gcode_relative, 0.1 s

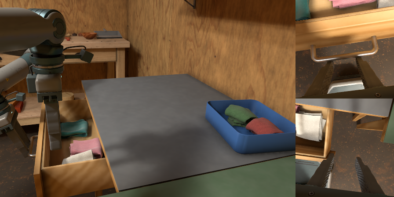R 539 -362 892, 0 0 -100, -1 -100 0, 52. L 421 -27 682, 36 0 -93, 0 -100 0, 54. Base. Camera 566 -939 1203, 31 88 -35, 95 -32 3

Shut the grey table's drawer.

T2 G91 G1 X9.7 Y0.0 Z-0.3 A0.0 B-0.5 C-0.5 S53.8
